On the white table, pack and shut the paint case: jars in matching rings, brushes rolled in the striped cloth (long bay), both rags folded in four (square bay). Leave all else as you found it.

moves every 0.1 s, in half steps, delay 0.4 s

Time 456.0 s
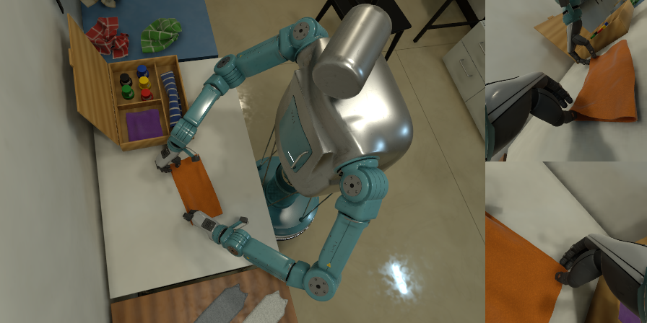C567 R469811368522598502410521463017t515531624i521562625m504562625e519753439 L493810317463591520580542457017t515469624i521438625m504438625e587748265

R489486496499496502500 L501484475501498496500
R498484493500490504500 L506480479502498494500
R505480493500486506500e492490510 L508480479505496493500
R509478493500484506500e492492514 L509478482507496492500
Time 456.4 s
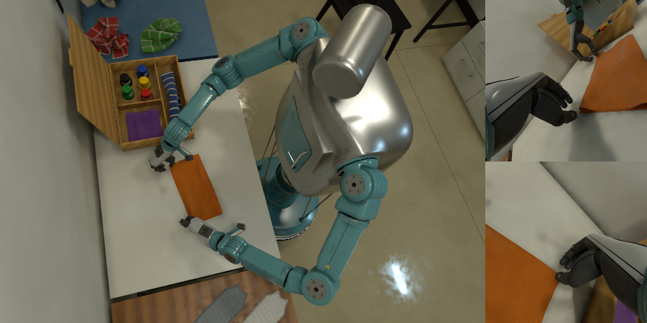C567 R464810368522598502410521463017t515531624i521562625m504562625e517751437 L491809312463591520580542457017t515469624i521438625m504438625e585743262

R510478491500484506500 L511478483505496491500
R512480492500484506500 L513478483505496493500
R512478492500486506500 L512478485505496493500
R512478492500486506500 L510478485507498492500
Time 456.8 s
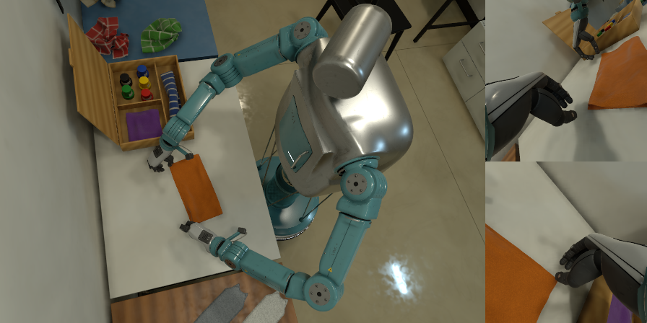C567 R465806367518598504413518455017t515531624i521562625m504562625e515749438 L493805307467592522583540460016t515469624i521438625m504438625e585736258

R512478492502486507500 L511478483505498491500
R512480492502486507500 L511478483505496493500
R509482493500488504500 L511484487505496493500
R507486494499490502500 L508488490504498495500
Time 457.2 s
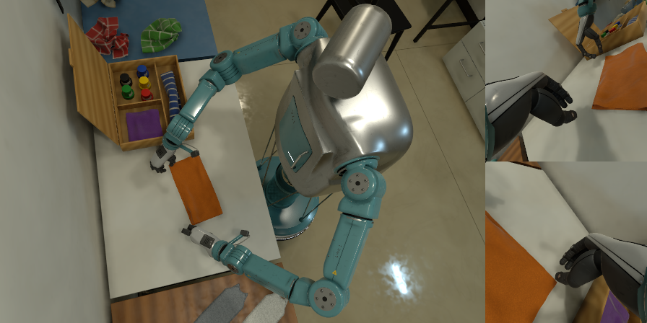C567 R467801365513599505417513446017t515531624i521562625m504562625e515749441 L495800304471592525586537464016t515469624i521438625m504438625e585729254

hold
hold
hold
hold
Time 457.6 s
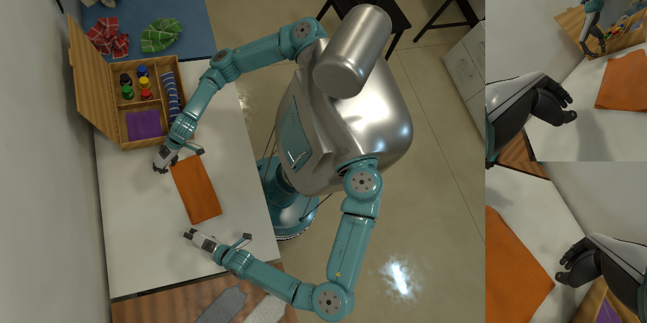C567 R469798364508599507422511438017t515531624i521562625m504562625e514748442 L498796301475593528588534467016t515469624i521438625m504438625e585723252

R503500497499494502500t500497500i500504500m500504500
R507500494499488502500t500491500i500509500m500509500
R511500494499484502500t500486500i500514500m500515500
R512498492497480501500t500483500i500517500m500516500
R514500491497478501500t500481500i500518500m500518500
